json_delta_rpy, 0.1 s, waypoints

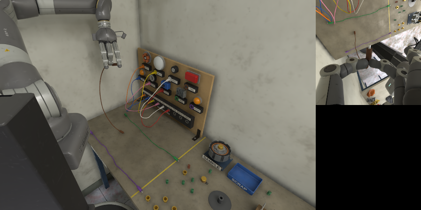R 490 -145 461, -35 -6 -93, -88 -30 36, 0, tips 0 -13 157, 30 97 175, 0 11 160, -30 97 175. Base. Camera -367 -329 798, 82 -6 -58, -7 -100 0

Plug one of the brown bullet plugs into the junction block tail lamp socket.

{"arm": {"position": {"x": -14.6, "y": 2.8, "z": -47.3}, "rotation": {"roll": -1.6, "pitch": -4.9, "yaw": 2.6}, "thumb": {"thumb_x": 0.0, "thumb_y": 5.0, "thumb_z": -3.0}, "index": {"index_x": 0.0, "index_y": -0.2, "index_z": 0.0}, "middle": {"middle_x": 0.0, "middle_y": -7.0, "middle_z": -3.0}, "ring": {"ring_x": 0.0, "ring_y": -0.4, "ring_z": 0.4}}}
